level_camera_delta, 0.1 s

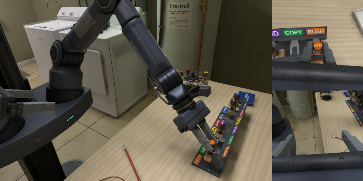R -271 245 409, 59 45 67, 77 -5 -64, 110. L 194 421 398, 50 70 -50, -71 0 -70, 22. Camera 512, -3 49 87, 100 6 0

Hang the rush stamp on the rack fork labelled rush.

R500500500500500500500 L501502500500500500478
